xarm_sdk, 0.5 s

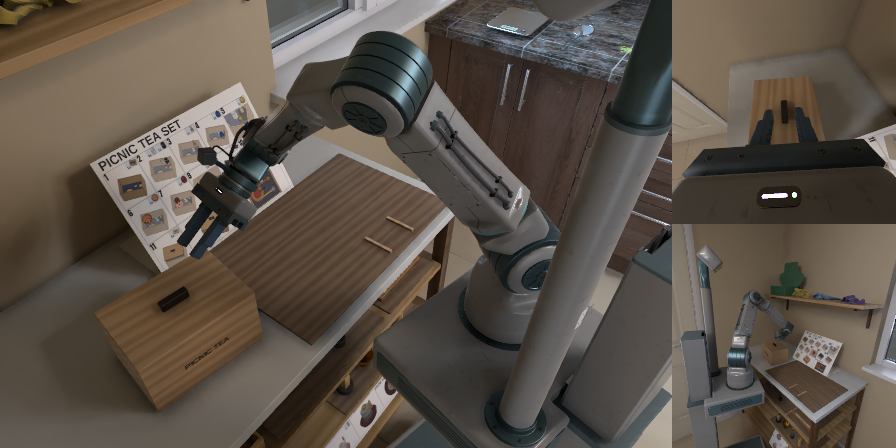R 454 387 244, -5 82 -57, 100 8 3, 31. Base. Camera -226 583 892, 59 -44 -68, -62 -78 -3
arm.set_servo_cartesian([453.6, 387.3, 244.1, 177.2, -55.0, 96.8])
arm.set_gripper_position(238)
base.move(0.0, 0.0, 0.0)

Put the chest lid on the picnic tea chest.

arm.set_servo_cartesian([455.0, 363.4, 264.5, 177.4, -54.9, 96.8])
base.move(0.0, 0.1, 0.0)
